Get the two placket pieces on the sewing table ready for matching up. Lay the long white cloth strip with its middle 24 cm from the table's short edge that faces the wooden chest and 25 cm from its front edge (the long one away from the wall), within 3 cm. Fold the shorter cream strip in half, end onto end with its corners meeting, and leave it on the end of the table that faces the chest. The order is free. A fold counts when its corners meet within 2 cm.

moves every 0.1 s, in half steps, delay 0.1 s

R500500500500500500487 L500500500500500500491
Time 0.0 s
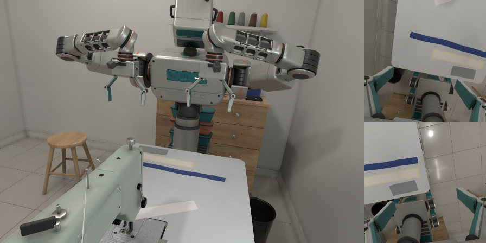C519 R444565486500600500402500520144e370515522 L530558463500600500402500520144e613510464

R511508495 L498506486500498500500
R526518487500500500465 L494516467500492500474
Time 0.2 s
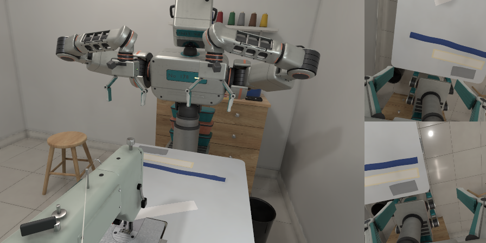C519 R445565486500600500402500520139e370515522 L530558462500600500402500519144e613510464

R550534474500502500500 L488530440500486500500
R570548463500502500469 L484544415500482500471
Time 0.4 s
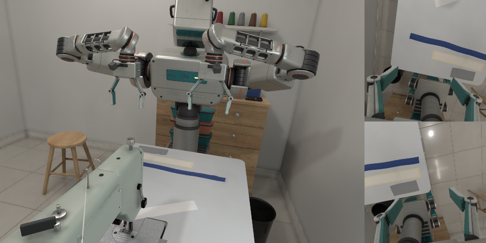C519 R448567484500600500402500520109e372516518 L530560458500600500401500516118e612511464

R583556455500502500500 L479550397500478500500
R591562454500502500467 L477556389500476500478
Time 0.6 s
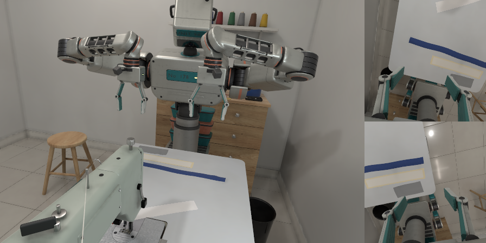C519 R454572481500600501402499521086e377518512 L528564450500600501401500510100e610513462

R596564450 L478558385497476500500
R598566451498502499468 L478558385497476500479
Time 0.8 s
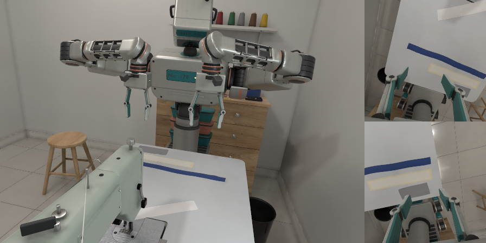C519 R462577476499600501402499521063e384520505 L526569441500600501400500503083e607515461

R596564450 L478558382497474500500
R595564452498502499479 L476558384497474500479
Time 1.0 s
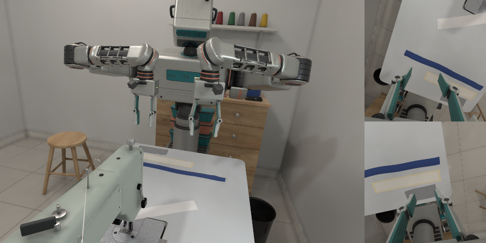C519 R470582472499600501402499522040e391523499 L524574431500600501400500496066e603517459

R584558456498502499500e575542448 L476560381497474500500e438540481
R572550463 L478560382497474500480e432542482
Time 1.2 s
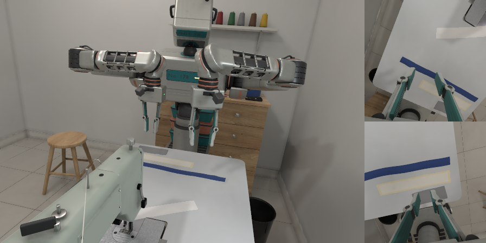C519 R478587469499600501402499522028e398526494 L522578422500600501401500489049e598520457

R550534474 L476558384497474500500e425542484
R528518485498502499500 L477556386497476500488
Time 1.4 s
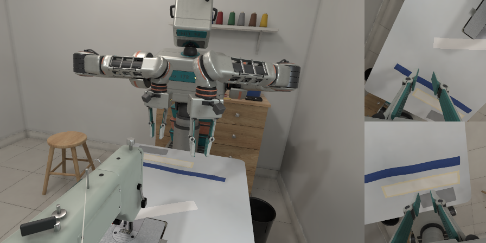C519 R483591466499600501403499522028e403529491 L520584409500600501402500479028e592524456

L479550397497478500500
L481544411497482500500
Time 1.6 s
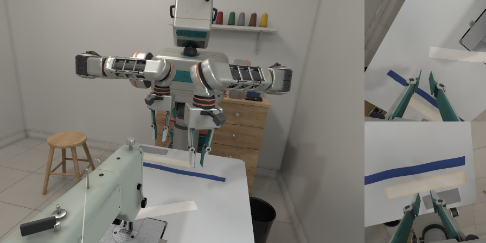C519 R484592465499600500403499523028e404529491 L519588403500600501403500475023e584526455

L487532438497486500500
hold
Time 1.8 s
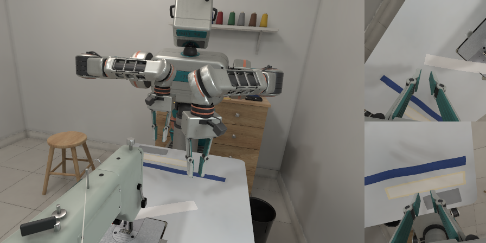C519 R484592465499600500403499523028e404529491 L518591397500600501405501470023e578528455

L496506485
hold
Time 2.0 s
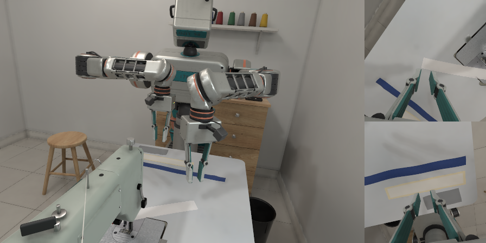C519 R484592465500600500403500523028e404529491 L517592395500600501405500469023e576529455

hold
hold
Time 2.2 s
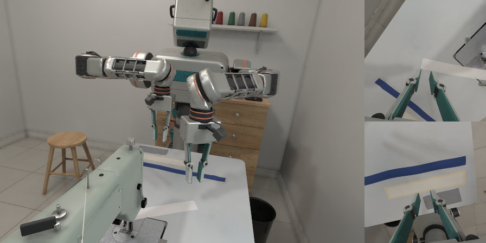C519 R484592465500600500403500523028e404529491 L517592395500600500405500469023e576529455

R500524500
R500550500
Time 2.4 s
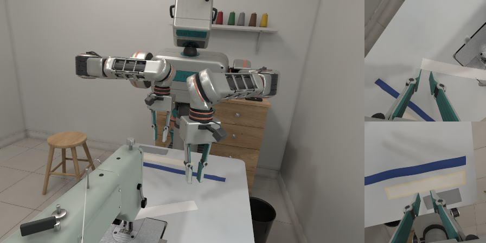C519 R484592465500600500403500523028e404530491 L517592395500600500405500469023e576529455

R498576499
R500586497
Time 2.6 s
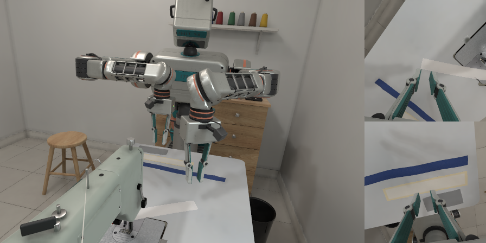C519 R484598465500600500403499523028e404533491 L517592395500600500405500469024e576529455

R500578500
R500564500
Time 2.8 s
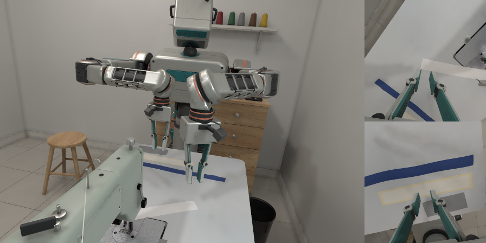C519 R484605465500600500403499523028e404537490 L517592395500600500405500469023e576529455

R500548500
R500538500
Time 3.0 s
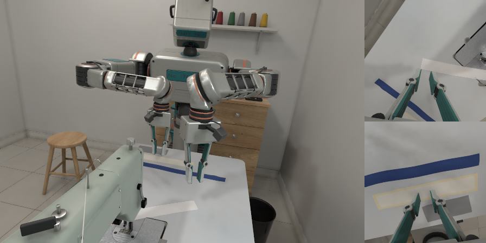C519 R484611465500600500403499523028e404540490 L517592395500600500405500469023e576529455

R500530500
R500524500
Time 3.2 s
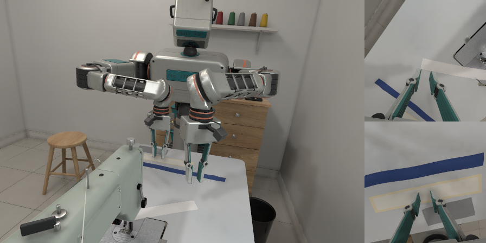C519 R484612465500600500403500523028e404541490 L517592395500600500405500469023e576529455

R500516500
hold
